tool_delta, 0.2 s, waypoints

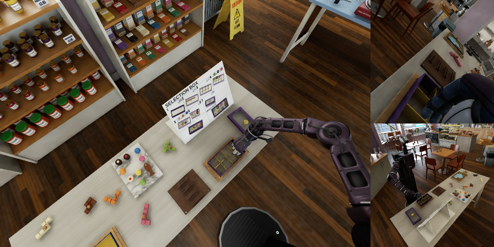R 220 923 270, -15 99 -6, -74 -15 -66, 15, tips 13 25 104, 19 53 106, 5 53 105, -9 34 55, -18 33 49. Base. Camera 1008, -6 90 43, 100 6 0

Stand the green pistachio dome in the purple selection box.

R500500500500500500507t530519493i503532496m500525504r499503517l500500508 B500500500
